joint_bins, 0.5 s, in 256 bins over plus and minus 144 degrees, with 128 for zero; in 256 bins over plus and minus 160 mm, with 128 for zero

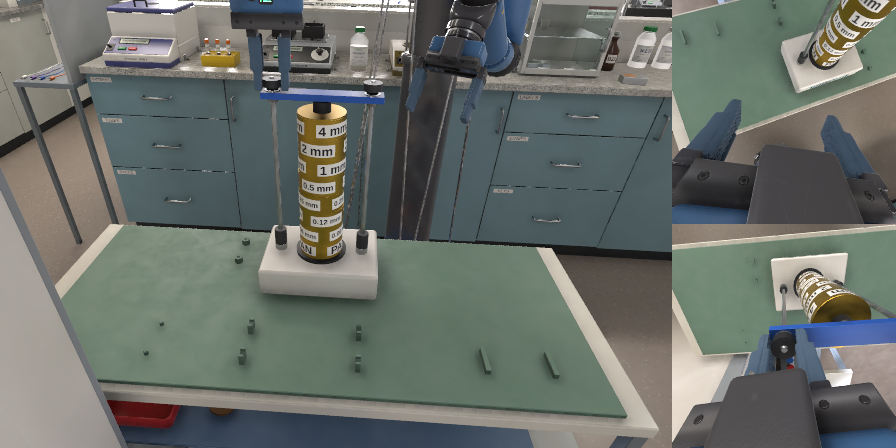R joints -21 60 48 0 -108 168, 685 15 370, 0 0 -100, -54 84 0, 28. L joints -2 -13 140 0 -92 0, 440 200 292, 57 -3 -82, -5 -100 0, 94. Torso joints 832. Base. Camera 1199 414 547, -73 -40 -56, -50 87 2

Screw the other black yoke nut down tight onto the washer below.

128 128 128 128 128 128 102 128 128 128 128 128 128 255 128 128 128 128
